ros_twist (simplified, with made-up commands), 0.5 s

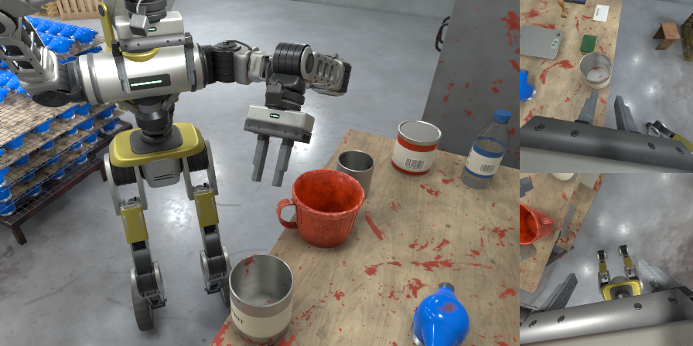R 341 20 347, 0 0 -100, 0 -100 0, 110. L 549 169 235, 47 -38 -80, -73 -68 -11, 30. Camera 1076 -15 676, -75 24 -61, 31 95 0

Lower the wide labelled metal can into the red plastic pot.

right_twist: {linear: {x: 0.000, y: 0.000, z: 0.000}, angular: {x: 0.00, y: 0.00, z: 0.00}}
right_gripper: {position: 0.110}
left_twist: {linear: {x: 0.165, y: -0.075, z: -0.079}, angular: {x: 0.01, y: 0.36, z: 0.92}}
left_gripper: {position: 0.030}
